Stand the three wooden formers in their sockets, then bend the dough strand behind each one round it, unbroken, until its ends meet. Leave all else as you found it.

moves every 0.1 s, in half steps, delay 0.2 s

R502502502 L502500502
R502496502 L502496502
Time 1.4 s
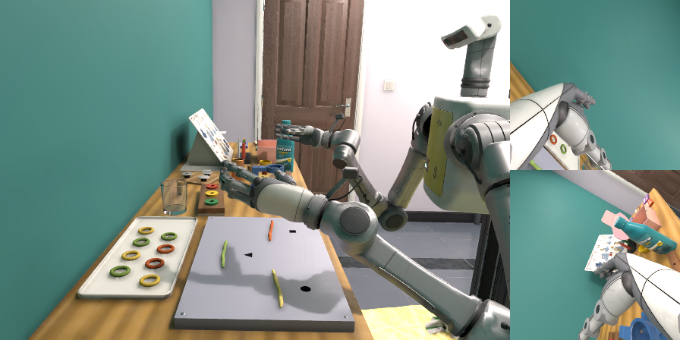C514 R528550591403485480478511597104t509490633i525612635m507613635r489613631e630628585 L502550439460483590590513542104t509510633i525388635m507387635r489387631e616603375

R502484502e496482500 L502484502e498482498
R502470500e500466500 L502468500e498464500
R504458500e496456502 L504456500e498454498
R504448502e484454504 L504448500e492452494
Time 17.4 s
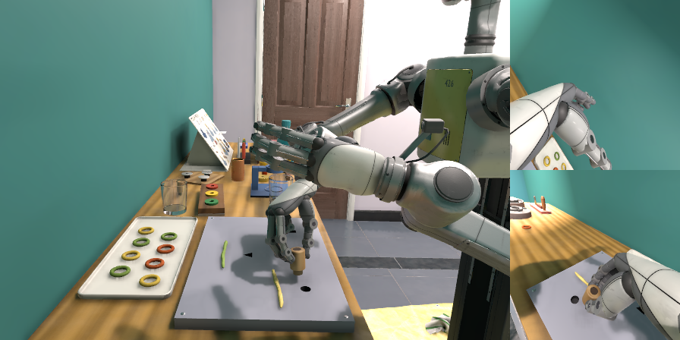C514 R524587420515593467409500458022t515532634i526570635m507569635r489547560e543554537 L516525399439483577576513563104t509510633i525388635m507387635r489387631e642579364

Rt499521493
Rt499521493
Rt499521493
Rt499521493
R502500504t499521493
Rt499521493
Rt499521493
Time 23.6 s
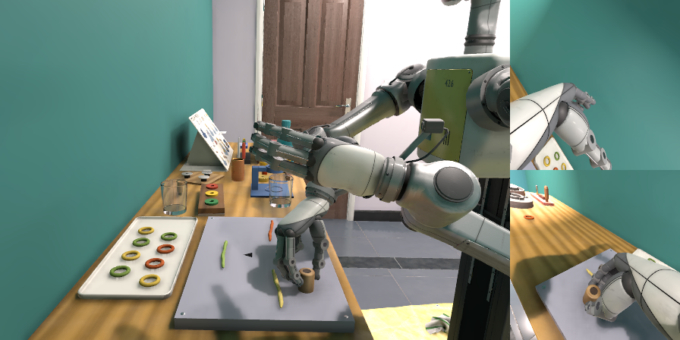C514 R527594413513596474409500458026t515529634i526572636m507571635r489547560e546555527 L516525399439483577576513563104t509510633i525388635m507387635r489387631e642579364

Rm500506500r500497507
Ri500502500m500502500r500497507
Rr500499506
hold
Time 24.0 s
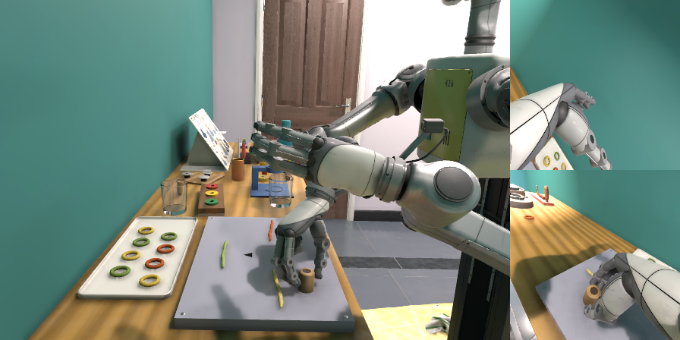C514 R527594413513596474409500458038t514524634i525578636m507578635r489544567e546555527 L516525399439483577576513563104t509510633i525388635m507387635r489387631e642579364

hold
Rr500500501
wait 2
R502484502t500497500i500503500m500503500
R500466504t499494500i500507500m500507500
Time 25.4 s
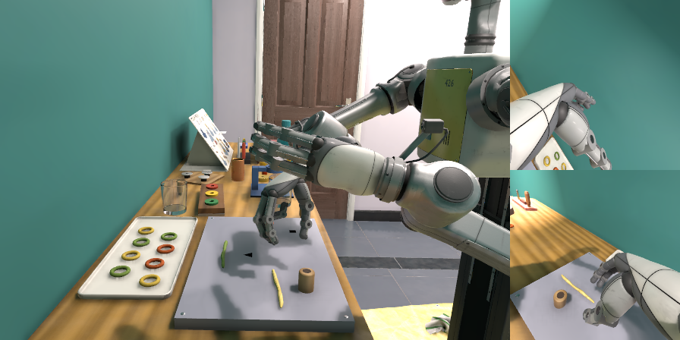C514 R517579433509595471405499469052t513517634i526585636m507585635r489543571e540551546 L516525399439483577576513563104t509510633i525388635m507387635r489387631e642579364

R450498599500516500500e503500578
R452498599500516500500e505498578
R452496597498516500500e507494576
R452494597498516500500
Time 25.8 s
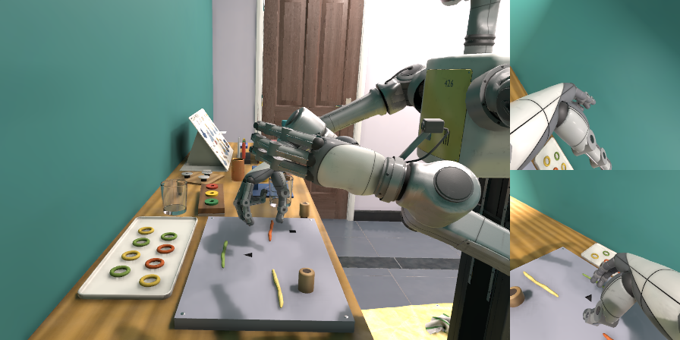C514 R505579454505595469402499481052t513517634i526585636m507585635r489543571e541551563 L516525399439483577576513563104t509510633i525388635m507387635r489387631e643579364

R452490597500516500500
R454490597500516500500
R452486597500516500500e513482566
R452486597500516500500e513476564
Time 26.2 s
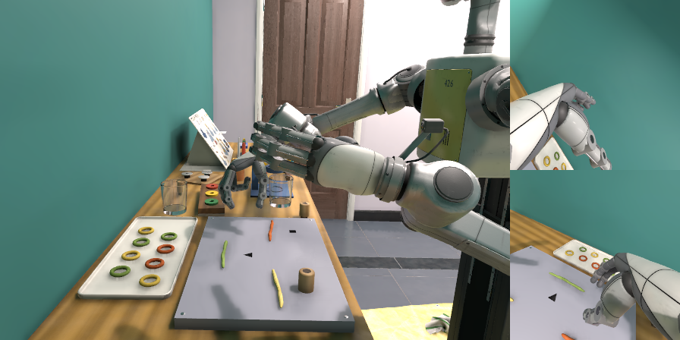C514 R494577475502595468400499493052t513517634i526585636m507585635r489543571e544550579 L516525399439483577576513563104t509510633i525388635m507387635r489387631e643579364

R452484597498516502500e515478560
R452484597498516502500e517480556
R454486597500518500500e517480550
R454490597500518500500e517482546
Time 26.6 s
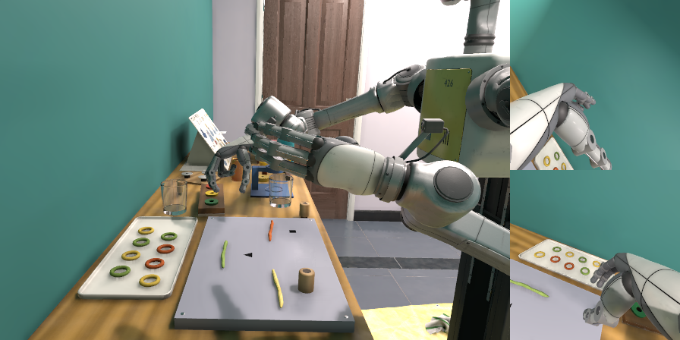C514 R483574496497594467400499505052t513517634i526585636m507585635r489543571e548546593 L516525399439483577576513563104t509510633i525388635m507387635r489387631e643579364

R452494597498516500500e519484544
R452496597498518502500e519484540
R454500597500518502500
R452506597500518500500
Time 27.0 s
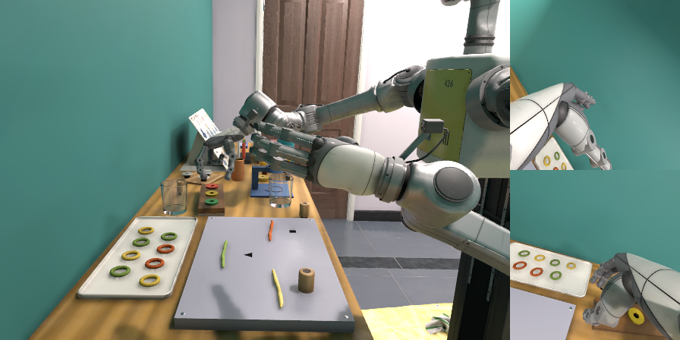C514 R472572517493594466402499518052t513517634i526585636m507585635r489543571e552542603 L516525399439483577576513563104t509510633i525388635m507387635r489387631e643578364

R452512595498518500500
R454516595498520502500
R454518595500520502500
R454522595500518502500e506494512
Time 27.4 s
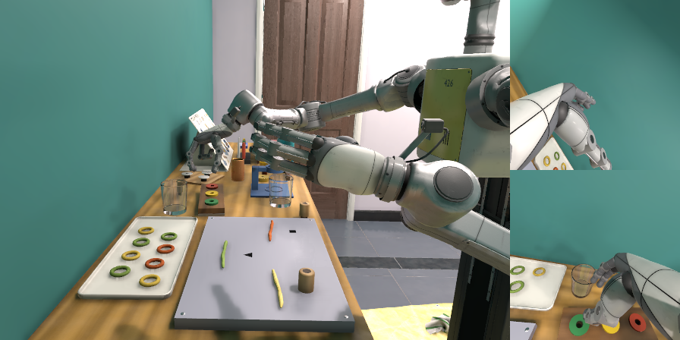C514 R461573538489594466405500531052t513517634i526585636m507585635r489543571e556541609 L516525399439483577576513563104t509510633i525388635m507387635r489387631e643578364

R454526593500518502500e504492510
R456526591500516500500
R459526583500512500500
R465526569500508502500
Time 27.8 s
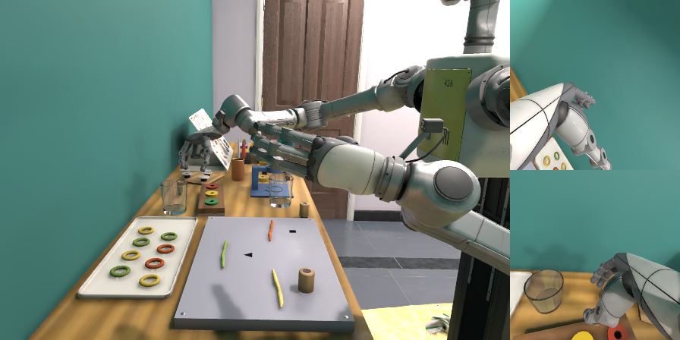C514 R450578559484593468410500544052t513517634i526585636m507585635r489543571e557540611 L516525399439483577576513563104t509510633i525388635m507387635r489387631e643579364

R475522548500506502500
R485516532
R494508516
hold
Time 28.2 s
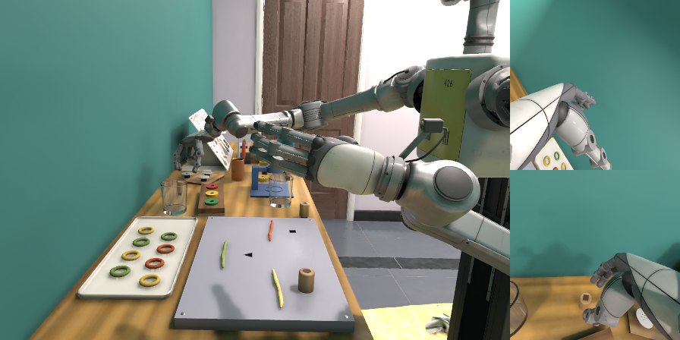C514 R443583572483593468413500549052t513517634i526585636m507585635r489543571e557541610 L516525399439483577576513563104t509510633i525388635m507387635r489387631e643579364

hold
hold
hold
hold
R502502498
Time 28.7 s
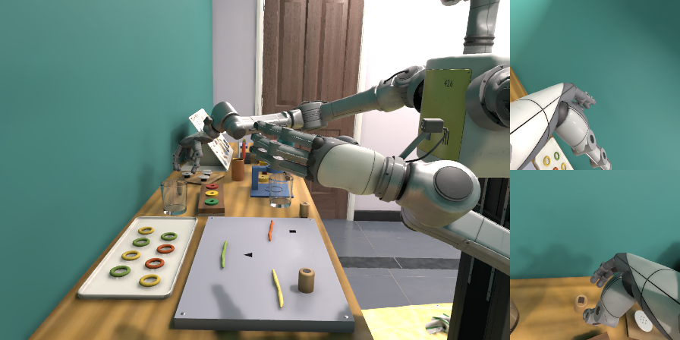C514 R442583573482593468413500549052t513517634i526585636m507585635r489543571e557541610 L516525399439483577576513563104t509510633i525388635m507387635r489387631e643579364

hold
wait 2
R500512492
R496524486t500503500i500498500m500499500
R494530484t500502500i500499500m499500500
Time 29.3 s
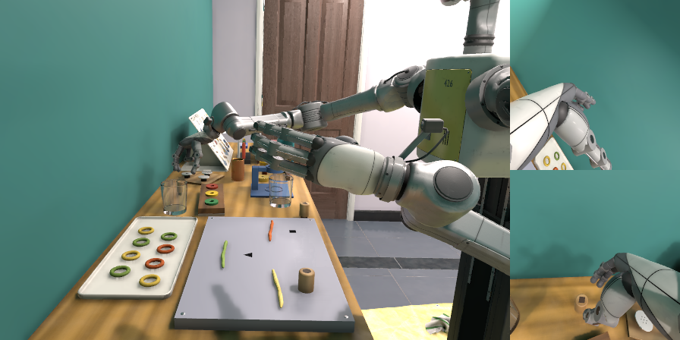C514 R442584573482593468413500549052t513517634i526585636m507585635r489543571e557542609 L516525399439483577576513563104t509510633i525388635m507387635r489387631e643579364

R496532488t501507499i500496499m500497499r500500499
R498532490t500501500i500498500m500499500r500500501
R498528494r500500501
R500526496t500507499i499496500m500497500r500500499
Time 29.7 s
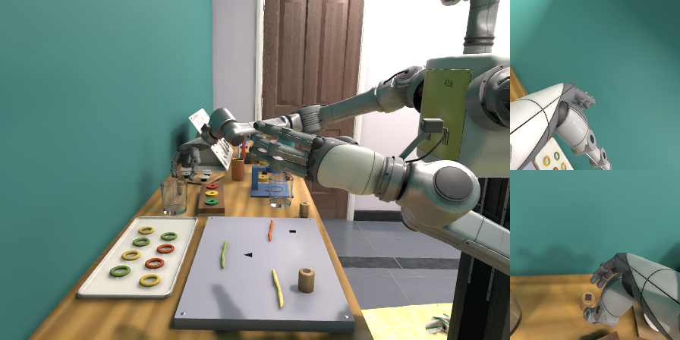C514 R441591570482593468413500549045t514522634i526582635m507583635r489543571e556546606 L516525399439483577576513563104t509510633i525388635m507387635r489387631e643579364

R502522498t500500501i500499500m500499500r500500499
R502514500t500502500i500498500m500499500
Rt499497500i500501500m500499500r500500501
Ri500501500
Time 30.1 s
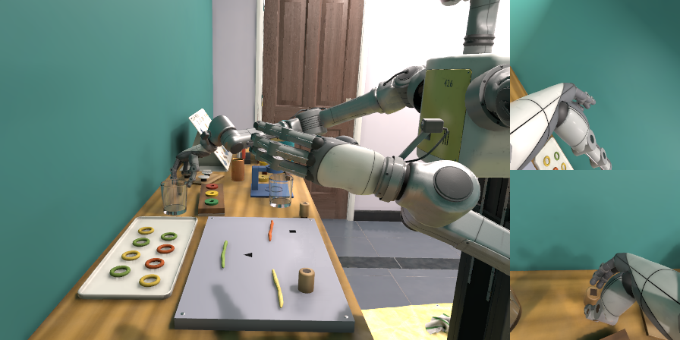C514 R440596569482593468413500549041t514523634i525580635m507582635r489543571e556548604 L516525399439483577576513563104t509510633i525388635m507387635r489387631e643579364

Rt500501500i500498500
Rt501504500i500495500m500496500
Ri500495500
Rt501504500i500495500m500496500
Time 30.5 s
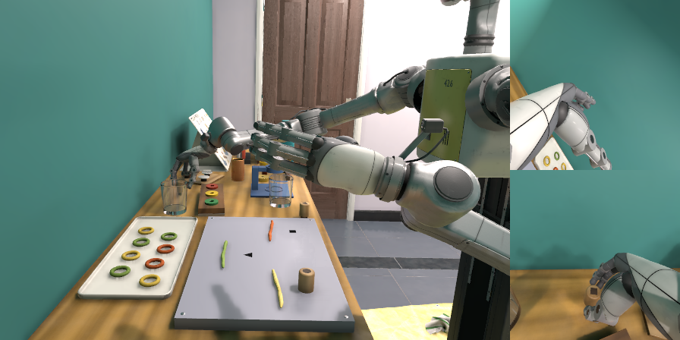C514 R440596569482593468413500549039t514524634i525578635m507580635r489543571e556548604 L516525399439483577576513563104t509510633i525388635m507387635r489387631e643579364

Ri500495500m500496500
Rt500503500i500495500m500496500
Rt500503500i500495500m500496500
Rt500503500i500495500m500496500
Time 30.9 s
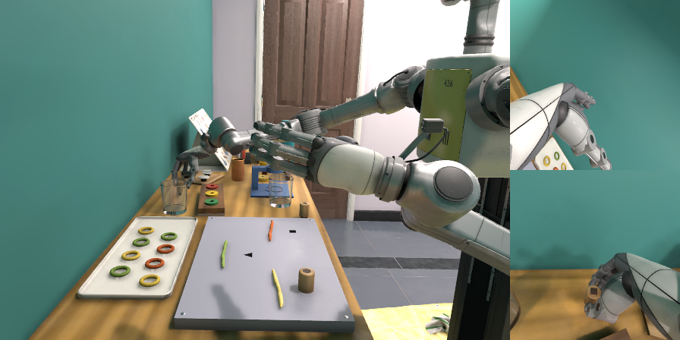C514 R440596569482593468413500549029t515528634i525571635m507574635r489543571e556548604 L516525399439483577576513563104t509510633i525388635m507387635r489387631e643579364

Rt500499500i500500499m500496500
Ri500500499m500496500
Rm500496500
Rt501506499i500497500m500499500
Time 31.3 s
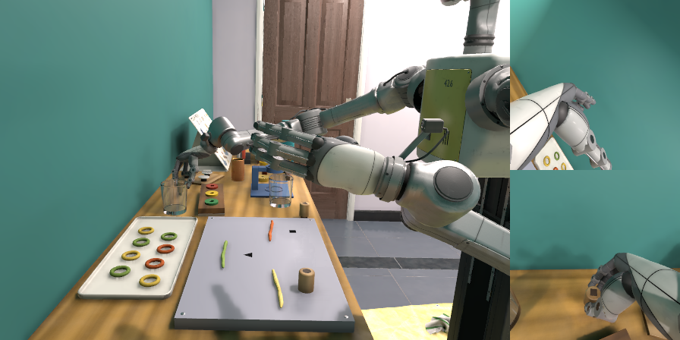C514 R440596569482593468413500549026t515527634i526570635m507569635r489543571e556548604 L516525399439483577576513563104t509510633i525388635m507387635r489387631e643579364

Rt501514497i499494499m500498498r500500497
Rt501511498i499496499
Rt501511497i499494498m500496498r500500497
Rt501513497i499493498m500494498r500500497
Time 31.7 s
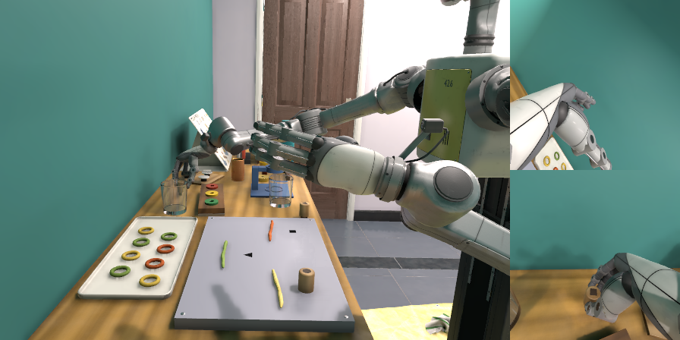C514 R440596569482593468413500549024t515529634i526569635m507570635r489544569e556548604 L516525399439483577576513563104t509510633i525388635m507387635r489387631e643579364

Rt501513497i499492498r500500497
Rt501514497r500500497
Rt501514497m499494498r500501497
R502498500t501514497r500501497
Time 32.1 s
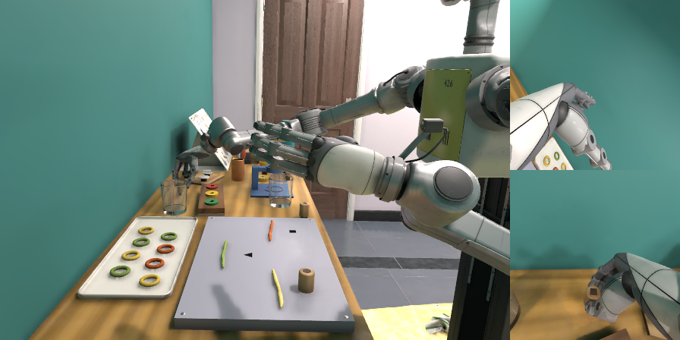C514 R440596569482593468413500549023t515530634i526569635m507569635r489544565e556548604 L516525399439483577576513563104t509510633i525388635m507387635r489387631e643579364

R502484500t501514496r500501497
R504466500t501514496e494476508
R512448492500498496500t501514496r500501498e494464514
R526438480498498492500t500513496
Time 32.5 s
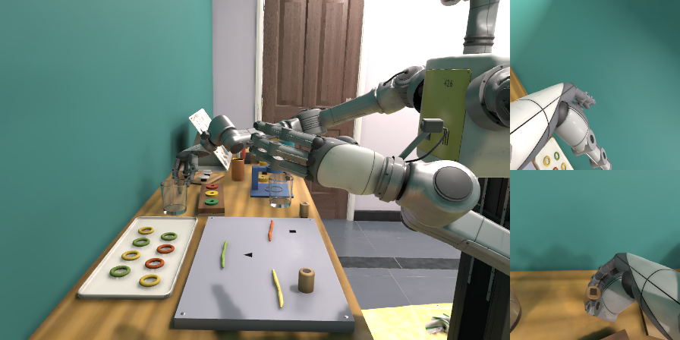C514 R440592569482593468413500549023t515530634i526569635m506569635r489545562e556546605 L516525399439483577576513563104t509510633i525388635m507387635r489387631e643578364

R547448457496498482500t501514496i498491497r499502499
R567468439494498474500t501517495i498490497m500493497
R577484429494496472500t501519495i498489497m500492497
R581494427494496474500t501520494
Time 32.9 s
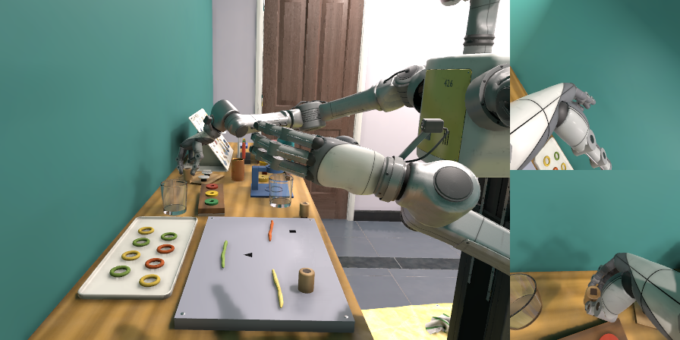C514 R450582560493594466413511548022t515530634i525569635m506569634r489547560e555540608 L516525399439483577576513563104t509510633i525388635m507387635r489387631e643579364

R581496427494496476500t501520494e494492496
R581494427494496478500t501519494e492492494
R579490425494496482500t501519494e492496492
R581488423496496486500t501519494
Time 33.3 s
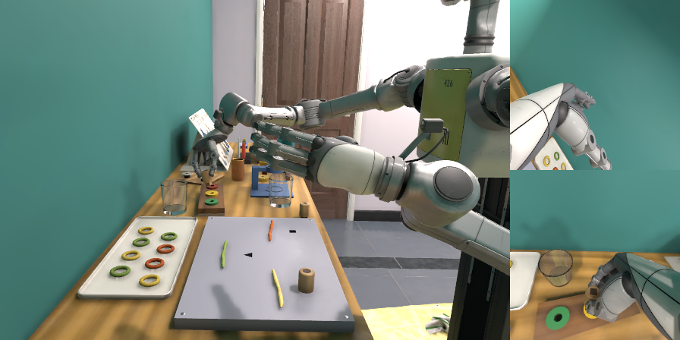C514 R468580544509592461415527545022t515530634i525569635m506569634r488547560e555539608 L516525399439483577576513563104t509510633i525388635m507387635r489387631e643579364

R581486423496496490500t500519494i499488496
R579484423496494494500t500519494
R579484423498494498500t500519494
R581488421500494502500t500519494
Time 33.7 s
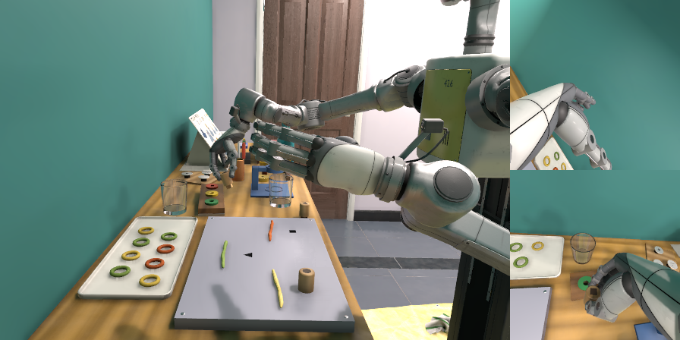C514 R485577527516590459416534542022t515530634i526568635m507569634r488547560e554541606 L516525399439483577576513563104t509510633i525388635m507387635r489387631e643579364

R583492423500494508500t500519494
R587498425500494514500t500519494
R589508428502494520500t500519494
R591518430504492526500t500519494e493534458
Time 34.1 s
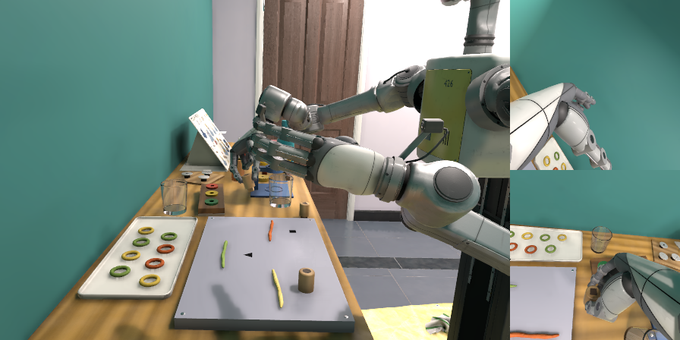C514 R502574511511591460412528539022t515530634i526568635m507568634r488547560e552546601 L516525399439483577576513563104t509510633i525388635m507387635r489387631e643579364

R591528432507492530500t500519494
R587536437506492528500t500519494
R577542447504494522500t500519494
R563542457502496514500t500519494
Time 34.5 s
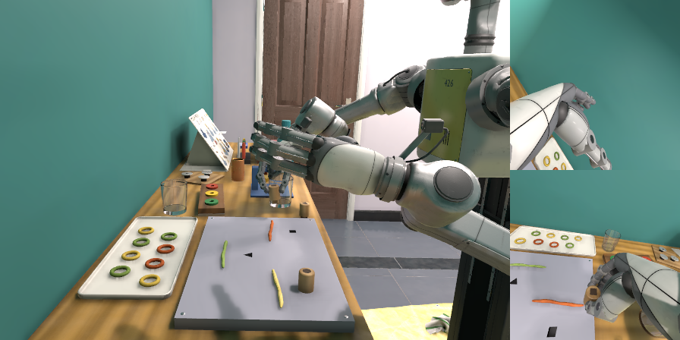C514 R521580496493593465406506535022t515530634i526568635m507568634r488547560e552556590 L516525399439483577576513563104t509510633i525388635m507387635r489387631e643578364

R543536469t500516496i498490497m500494498e503526466
R528526482500498502500t499513497i498492498m500495499
R514514494t499513497
Rt499513496
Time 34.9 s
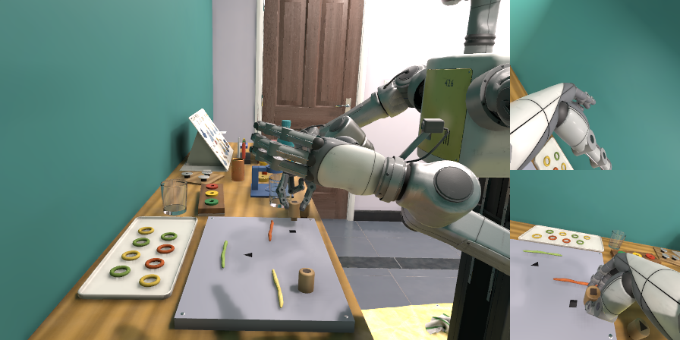C514 R530587489487593466406499533022t515530634i526568635m507569635r488547560e553563582 L516525399439483577576513563104t509510633i525388635m507387635r489387631e643578365

R502502502500500498500t499514496
Rt499514496
Rt499514497
Rt499513497
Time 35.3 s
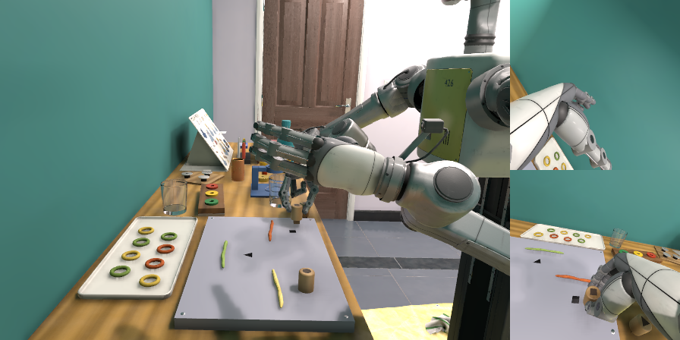C514 R531588488488593466406500533023t515530634i526568635m507568635r488547560e553563582 L516525399439483577576513563104t509510633i525388635m507387635r489387631e643578365

Rt499514497
R500500504t499514496
Rt499514496
Rt499514496
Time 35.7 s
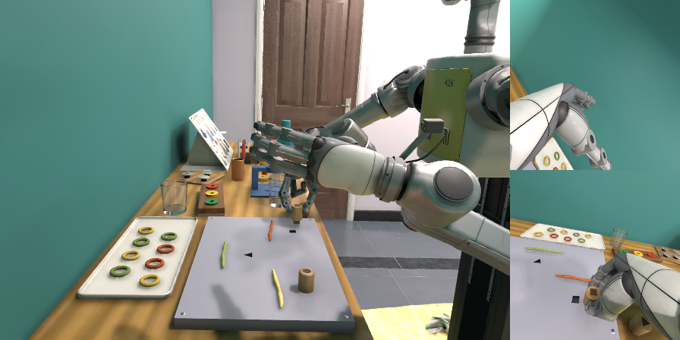C514 R531587488488593466406500533023t515529634i526568635m507568635r488547560e553563582 L516525399439483577576513563104t509510633i525388635m507387635r489387631e643578365

Rt499513497
Rt499513497
Rt499513497
R502502500t499514496
R500502496t499514496i498492497
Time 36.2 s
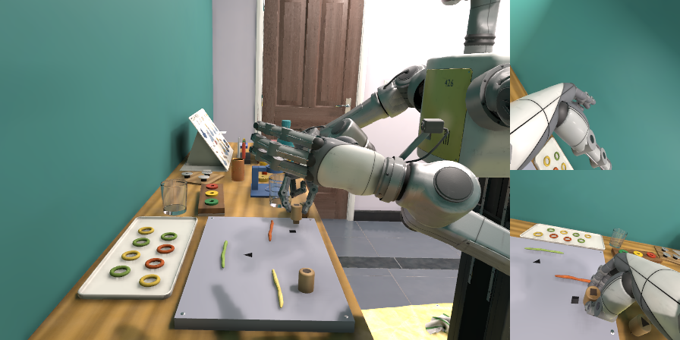C514 R531587489488593466405500533023t515529634i526568635m507568635r488547560e553563582 L516525399439483577576513563104t509510633i525388635m507387635r489387631e643578365

R498502492t499514496
R498502490t499513497
R498502492t499513497
R498504492t499513497
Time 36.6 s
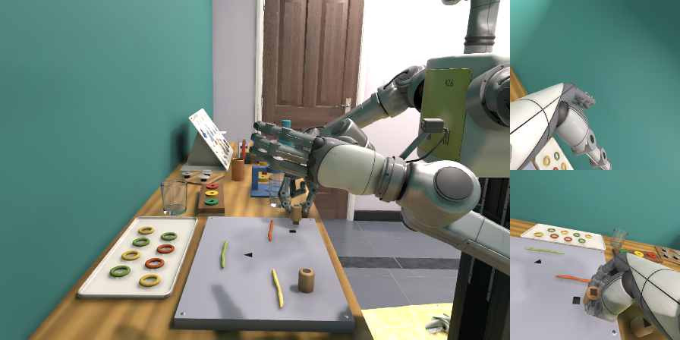C514 R530588487488593466405500533023t515529634i525568635m507568635r488547560e552563580 L516525399439483577576513563104t509510633i525388635m507387635r489387631e643578365

R500504492t499514497m500496498
R500502492498500502500t499514497
R498502490t499514496
R498504490t499514496
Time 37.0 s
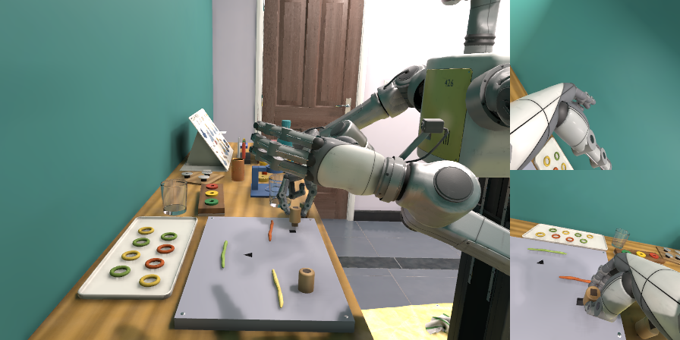C514 R529588485488593466406500533023t515529634i525568635m507568635r488547560e552564579 L516525399439483577576513563104t509510633i525388635m507387635r489387631e643578365

R498504492t499514496
R498502492t498514496
R500502492t498513496
R500504492t498513496
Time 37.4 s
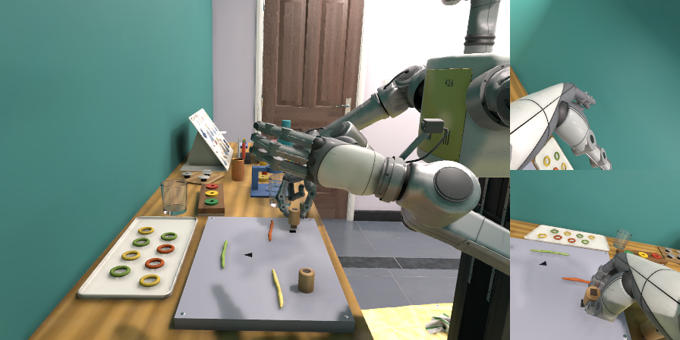C514 R528589482487593465406499533023t515529634i525568635m507568635r488547560e552564576 L516525399439483577576513563104t509510633i525388635m507387635r489387631e643578365

R500506494t498514497
R500510498t498514497e496496500
R500510502t498514497
R502508502t498514496
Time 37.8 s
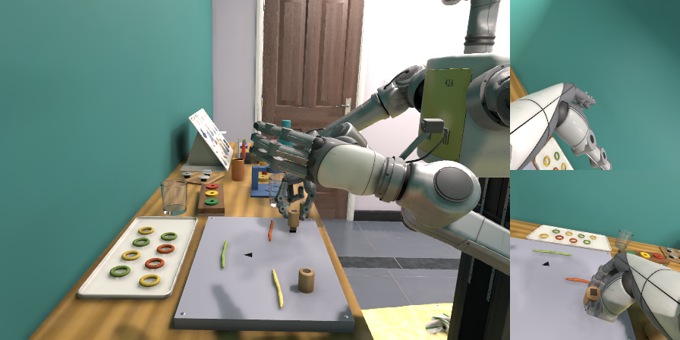C514 R528589480487593465406499533023t515529634i525568635m507568635r488547560e551564575 L516525399439483577576513563104t509510633i525388635m507387635r489387631e643578364

R502508502t498514496
R502510502t498514496
R502512502t498513497
R502510502t498513497
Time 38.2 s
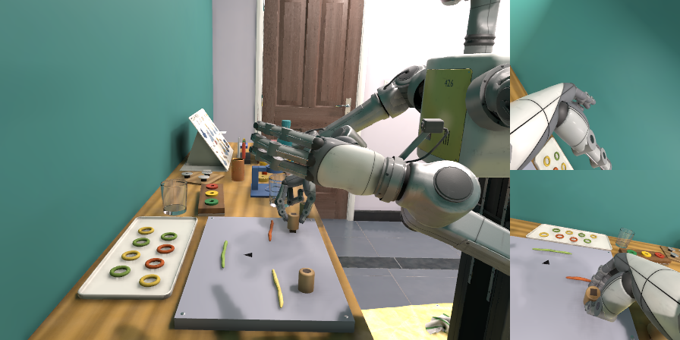C514 R528591481487593465406499533023t515529634i525568635m507568635r488547560e552565575 L516525399439483577576513563104t509510633i525388635m507387635r489387631e643578364

R502510502t498513497
R502512502t498514497i499492498
R502510502t498514497
Rt498515496i499491498
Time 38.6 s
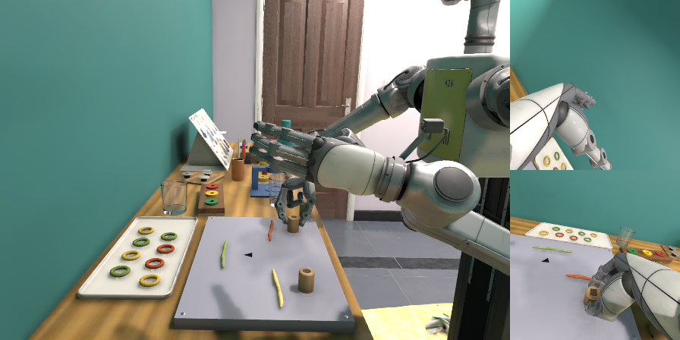C514 R528593480487593465406499533023t515529634i525568635m507568635r488547560e553566576 L516525399439483577576513563104t509510633i525388635m507387635r489387631e643578364

Rt498516495i499490497m500494498
Rt498518494i498489496m500493497
Rt498519494i498488496
Rt498519494
R502502502t498519494
Rt499510497i499494498m500497499
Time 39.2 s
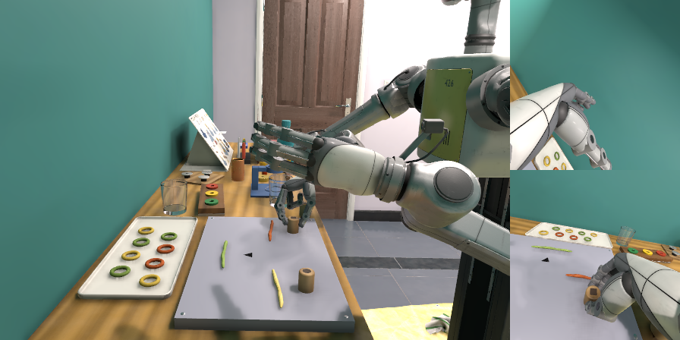C514 R528594480487593465406499533022t515530634i526568635m507568634r488547560e553566576 L516525399439483577576513563104t509510633i525388635m507387635r489387631e642579364

Rt500500501i499500500m500499500
Rt500499500i500501500m500501500
R502502502i500501500
Ri500501500m500501500
Rt500499500i500501500m500501500
Rt499496500i500505500m500506500
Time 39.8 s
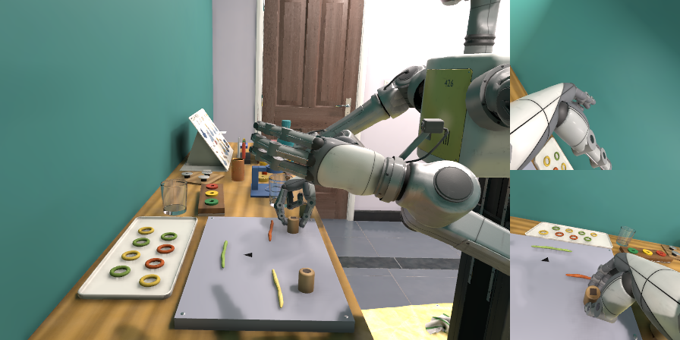C514 R528594481487593465406499533026t515528634i526570635m507570634r488547560e553566576 L516525399439483577576513563104t509510633i525388635m507387635r489387631e643579364

Rt499494500i500507500m500507500r500498505
Rt499497500m500506501r500499505
Rr500499506
Rt500501500r501499505
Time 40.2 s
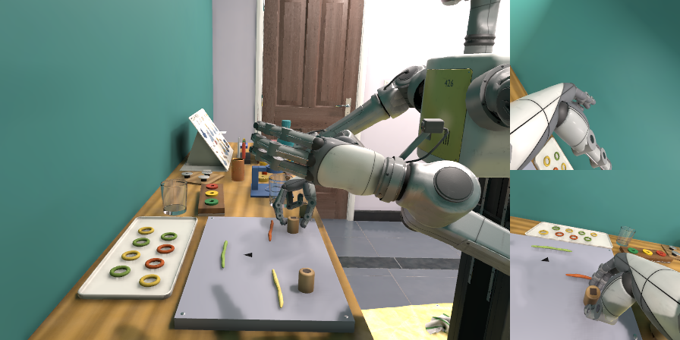C514 R528594481487593465406499533038t514523634i526577635m507577635r488546564e553566576 L516525399439483577576513563104t509510633i525388635m507387635r489387631e643578364

Rr501499505
Rr500498504
Rr500499502
hold
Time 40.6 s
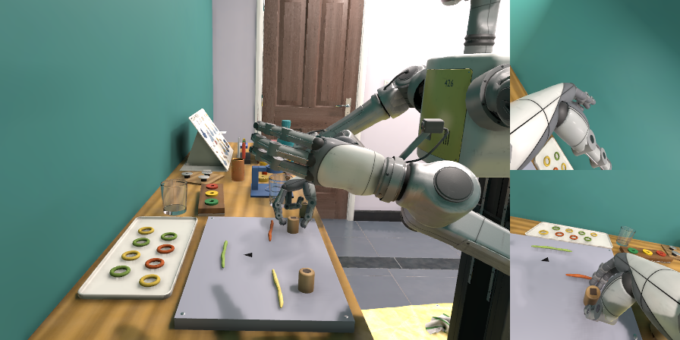C514 R528594481487593465406499533038t514524634i526577635m507577635r489544571e553566576 L516525399439483577576513563104t509510633i525388635m507387635r489387631e643578364

R502494502t499496500i499504500m500504500
R502480502t499493500i499508500m500508500
R500462506t499493500i500507500e484478500
R496444512500498500500e478468506
R485440532498494498500e485462534
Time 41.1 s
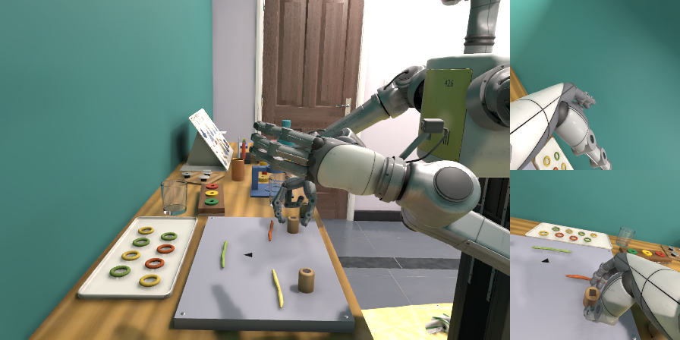C514 R528590481487593465406499533048t513519634i525583635m507583635r489543571e551564575 L516525399439483577576513563104t509510633i525388635m507387635r489387631e643578364

R469448559496490496500e499456576
R459464581496486496500e516450606
R456476591496484496500e532450617
R456482593496484496500e542450615
